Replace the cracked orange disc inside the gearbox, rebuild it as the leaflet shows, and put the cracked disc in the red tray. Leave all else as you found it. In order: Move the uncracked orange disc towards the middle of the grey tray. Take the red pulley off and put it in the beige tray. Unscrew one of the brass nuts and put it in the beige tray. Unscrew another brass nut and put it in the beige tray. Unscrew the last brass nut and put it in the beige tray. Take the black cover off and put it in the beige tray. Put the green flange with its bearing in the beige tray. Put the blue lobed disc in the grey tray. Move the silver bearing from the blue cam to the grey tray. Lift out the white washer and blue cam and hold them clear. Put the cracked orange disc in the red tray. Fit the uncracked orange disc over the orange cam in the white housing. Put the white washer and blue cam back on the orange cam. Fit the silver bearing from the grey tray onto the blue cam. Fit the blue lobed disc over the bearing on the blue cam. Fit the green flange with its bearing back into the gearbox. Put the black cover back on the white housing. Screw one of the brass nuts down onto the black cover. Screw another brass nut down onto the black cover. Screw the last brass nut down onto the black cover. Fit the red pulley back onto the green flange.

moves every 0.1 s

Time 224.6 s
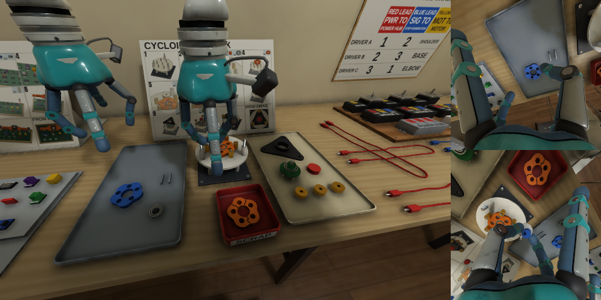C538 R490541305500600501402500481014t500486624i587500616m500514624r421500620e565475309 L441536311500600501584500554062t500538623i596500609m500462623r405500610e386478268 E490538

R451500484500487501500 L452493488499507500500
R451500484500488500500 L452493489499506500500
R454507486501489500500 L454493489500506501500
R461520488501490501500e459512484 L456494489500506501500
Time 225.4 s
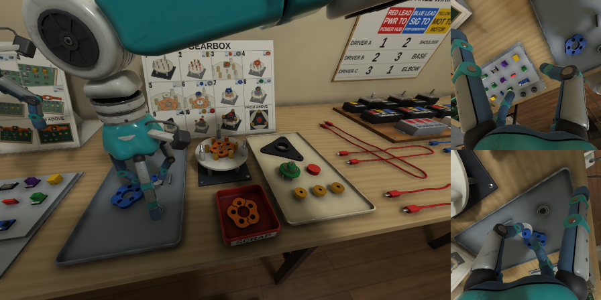C538 R465558297500600500409500460014t500486624i587500616m500514624r421500620e535486299 L409533304500600501591500541062t500538623i596500609m500462623r405500610e366471246 E490538

R500522500
R500519499
R501515500
R501511500
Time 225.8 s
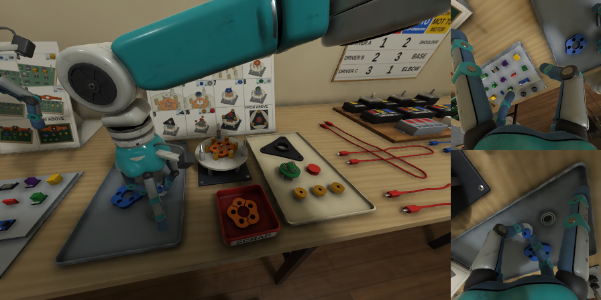C538 R465567297500600500408500460014t500486624i587500616m500514624r421500620e535492297 L409533304500600501591500541062t500538623i596500609m500462623r405500610e365471246 E490538

R500506499
R500504499
R500503499
hold
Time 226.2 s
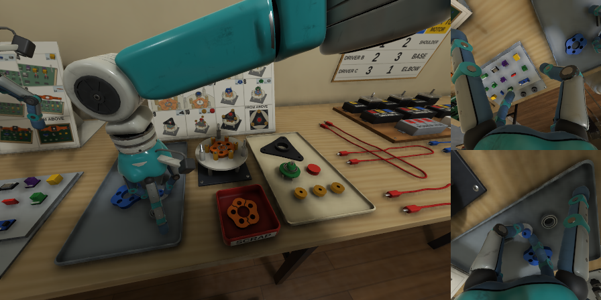C538 R464570297500600500409500460014t500486624i587500616m500514624r421500620e534494297 L409533304499600501591500541062t500538623i596500609m500462623r405500610e366471246 E490538

hold
hold
R500499500
R500500500
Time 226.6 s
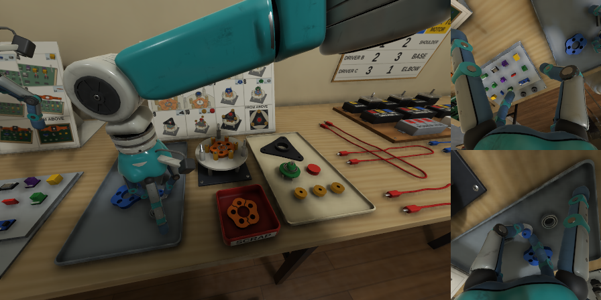C538 R464570297500600500408500460014t500487624i587500616m500514624r421500620e534494297 L409533304499600501591500541062t500538623i596500609m500462623r405500610e365471246 E490538

hold
hold
hold
Rt500504498m500495498
R501499499t500499500m500499500
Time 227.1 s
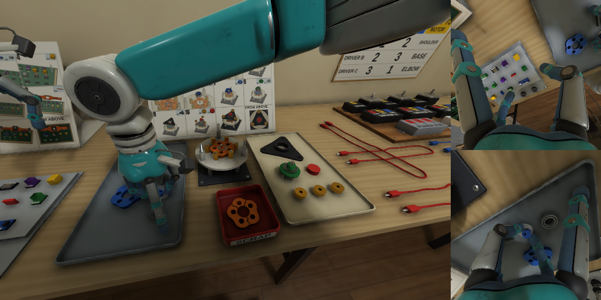C538 R464570297500600500408500460015t500487624i587500616m500515624r421500620e534494297 L409533304499600501591500541062t500538623i596500609m500462623r405500610e365471246 E490538

Rt500498500m500501500
R500498500t500497500m500503500
Rt500496500m500504499
Rt500492500i503500498m500506499r495500497
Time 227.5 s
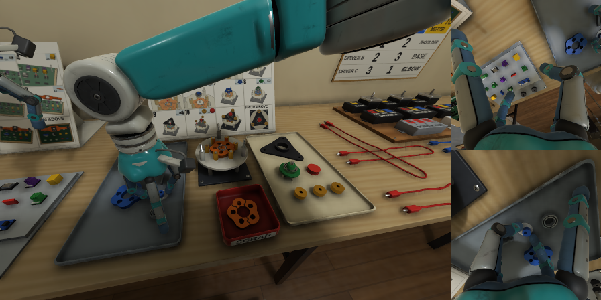C538 R464570297500600500408500460019t500484624i587500616m500516624r421500620e534494297 L409533304500600501591500541062t500538623i596500609m500462623r405500610e366471246 E490538

Rt500495500i505500496m500504500r489500493
Rt500497499m500503500r489500493
Rt500500499m500501500r489500492
Ri503500497r492500494
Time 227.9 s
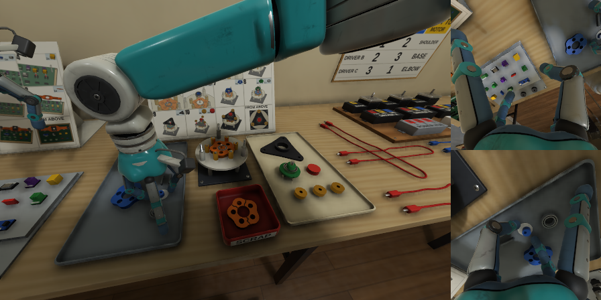C538 R464570297500600500408500460029t500479623i589500614m500521623r410500614e534494297 L409533304500600501591500541062t500538623i596500609m500462623r405500610e366471246 E490538

Rr494500495
Ri504500497
hold
Rr499500499
